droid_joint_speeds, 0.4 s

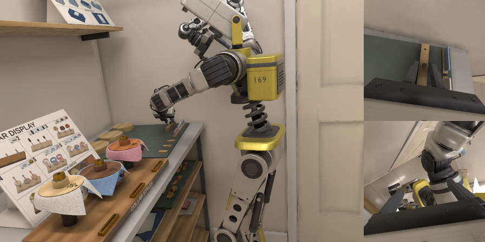R joints 163 20 -139 117 -4 109 144, 175 -161 393, -72 -24 -64, -69 19 70, 110. L joints 68 -9 -85 44 95 -41 141, 533 -202 51, 15 -69 -71, -98 -20 0, 30. Torso joints 451. Base. Camera -328 1139 467, 49 -84 -26, -87 -47 -11

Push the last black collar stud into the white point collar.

[0.00, 0.00, 0.00, 0.00, 0.00, 0.00, 0.00, 0.00, -0.01, -0.01, 0.01, -0.02, 0.01, 0.00, -0.03, 1.00, 0.000, 0.000, 0.000, 0.000]
